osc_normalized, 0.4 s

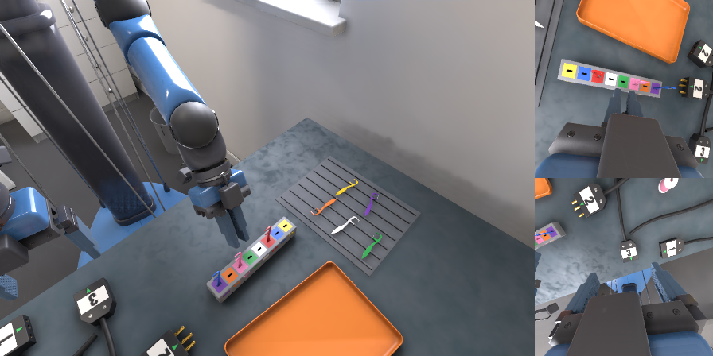R 511 -46 178, 0 0 -100, 0 -100 0, 94. L 551 210 64, 54 -2 -84, 20 -97 16, 13. Camera 806 119 547, -55 35 -76, 55 84 -1

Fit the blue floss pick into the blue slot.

[0.000, 0.000, 0.000, 0.000, 0.000, 0.000, -1.00, 0.080, -0.370, 0.004, -0.015, 0.008, 0.002, 0.72]
